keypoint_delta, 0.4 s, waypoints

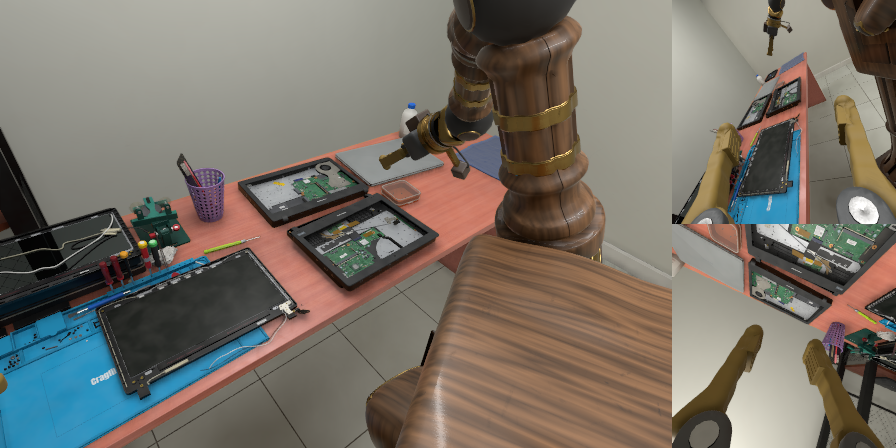R 149 366 708, -33 68 65, -77 20 -60, 45. L -254 375 156, 64 9 77, 71 31 -63, 100. Camera 687, 4 61 79, 100 -6 0

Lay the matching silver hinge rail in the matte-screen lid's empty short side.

R520498526563479514541478557 L497496472500500499500500499
